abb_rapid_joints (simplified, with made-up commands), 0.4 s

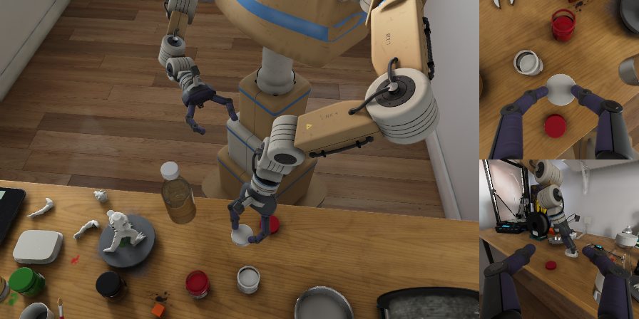R joints 16 13 -48 90 -29 9 108, 338 109 220, 23 97 0, 97 -23 0, 74, tips 0 -46 146, 0 45 147. L joints 85 45 -122 100 -41 -31 -125, 451 333 96, 42 5 -91, 11 -99 0, 35, tips 0 26 146, 0 -25 146. Torso joints 640. Camera 682 577 882, -38 -43 -82, -74 67 0
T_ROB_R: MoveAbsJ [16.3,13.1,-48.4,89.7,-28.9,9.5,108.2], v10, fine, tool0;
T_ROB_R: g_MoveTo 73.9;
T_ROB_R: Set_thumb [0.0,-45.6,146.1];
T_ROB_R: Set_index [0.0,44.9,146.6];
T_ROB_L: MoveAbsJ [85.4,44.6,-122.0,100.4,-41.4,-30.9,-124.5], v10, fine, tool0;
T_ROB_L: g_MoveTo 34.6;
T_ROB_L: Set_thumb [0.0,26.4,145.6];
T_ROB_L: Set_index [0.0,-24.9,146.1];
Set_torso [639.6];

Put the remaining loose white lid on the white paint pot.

T_ROB_R: MoveAbsJ [16.3,13.1,-48.4,89.6,-28.9,9.5,108.3], v10, fine, tool0;
T_ROB_R: g_MoveTo 74.3;
T_ROB_R: Set_index [0.0,45.3,146.6];
T_ROB_L: MoveAbsJ [87.1,52.8,-122.1,102.3,-43.2,-30.4,-122.5], v200, fine, tool0;
T_ROB_L: g_MoveTo 20.1;
T_ROB_L: Set_thumb [0.0,21.3,144.6];
T_ROB_L: Set_index [0.0,-17.9,144.1];
